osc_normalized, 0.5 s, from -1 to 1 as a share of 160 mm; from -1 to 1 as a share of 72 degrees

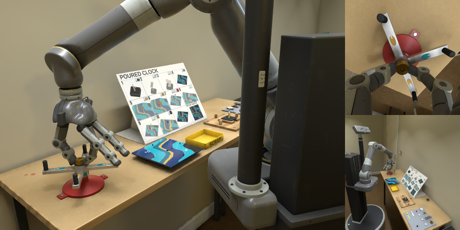R 216 535 954, -1 -1 -100, -48 -88 1, 18, tips 0 -23 175, 30 126 155, 0 18 177, -30 126 156. Base. Camera -596 473 1315, 92 -24 -30, -26 -97 -2

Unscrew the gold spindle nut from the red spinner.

[0.002, 0.001, -0.003, -0.001, -0.002, 0.510, 0.96, 0.000, 0.000, 0.000, 0.000, 0.000, 0.000, 0.000, 0.000, 0.000, 0.000, 0.000, 0.000, 0.000, 0.000, 0.000]
